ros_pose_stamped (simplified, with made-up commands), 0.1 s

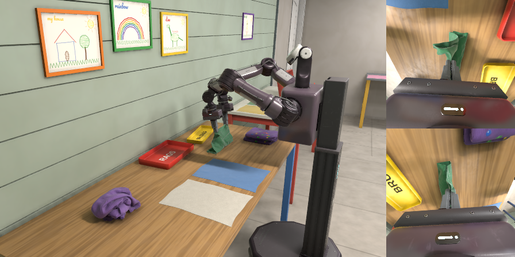R 509 -80 918, -21 9 -97, -98 0 21, 2. L 508 58 908, -22 -9 -97, 98 0 -22, 2. Base. Camera -280 1641 1486, 49 -82 -31, -86 -51 0
right_pose: {position: {x: 0.5089, y: -0.0795, z: 0.9177}, orientation: {x: 0.698, y: -0.707, z: -0.105, w: 0.044}}
right_gripper: {position: 0.0018}
left_pose: {position: {x: 0.5080, y: 0.0580, z: 0.9085}, orientation: {x: -0.699, y: -0.706, z: 0.108, w: 0.045}}
left_gripper: {position: 0.0019}
base: {forward: 0.0000, left: 0.0000, turn_left: 0.000}

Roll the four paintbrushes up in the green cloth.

right_pose: {position: {x: 0.5088, y: -0.0800, z: 0.9166}, orientation: {x: 0.698, y: -0.707, z: -0.106, w: 0.045}}
right_gripper: {position: 0.0000}
left_pose: {position: {x: 0.5080, y: 0.0580, z: 0.9084}, orientation: {x: -0.699, y: -0.706, z: 0.107, w: 0.045}}
left_gripper: {position: 0.0040}
